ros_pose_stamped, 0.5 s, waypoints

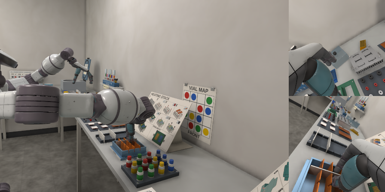R 758 -413 54, -1 12 -99, 29 95 11, 3, tips 21 41 154, 24 75 155, 9 54 87. L 716 339 287, 0 0 -100, -100 0 0, 119, tips 22 14 152, 30 -130 154, 6 -130 154. Base. Camera 268 -1270 458, 55 82 -16, 84 -55 5
right_pose: {position: {x: 0.7575, y: -0.4126, z: 0.0538}, orientation: {x: -0.144, y: -0.988, z: -0.058, w: 0.014}}
right_gripper: {position: 0.0027}
right_thumb: {thumb_x: 0.0210, thumb_y: 0.0412, thumb_z: 0.1536}
right_index: {index_x: 0.0237, index_y: 0.0750, index_z: 0.1551}
right_middle: {middle_x: 0.0086, middle_y: 0.0536, middle_z: 0.0869}
left_pose: {position: {x: 0.7156, y: 0.3387, z: 0.2875}, orientation: {x: 0.707, y: -0.707, z: 0.000, w: 0.000}}
left_gripper: {position: 0.1190}
left_thumb: {thumb_x: 0.0215, thumb_y: 0.0137, thumb_z: 0.1519}
left_index: {index_x: 0.0299, index_y: -0.1296, index_z: 0.1536}
left_middle: {middle_x: 0.0058, middle_y: -0.1301, middle_z: 0.1545}
base: {forward: 0.0000, left: 0.0000, turn_left: 0.000}

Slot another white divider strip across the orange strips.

right_pose: {position: {x: 0.7568, y: -0.4102, z: 0.0790}, orientation: {x: -0.162, y: -0.985, z: -0.058, w: 0.013}}
right_gripper: {position: 0.0020}
right_thumb: {thumb_x: 0.0211, thumb_y: 0.0416, thumb_z: 0.1536}
right_index: {index_x: 0.0239, index_y: 0.0745, index_z: 0.1547}
right_middle: {middle_x: 0.0086, middle_y: 0.0544, middle_z: 0.0926}
left_pose: {position: {x: 0.7155, y: 0.3387, z: 0.2873}, orientation: {x: 0.707, y: -0.707, z: -0.001, w: 0.000}}
base: {forward: -0.0001, left: -0.0002, turn_left: 0.000}
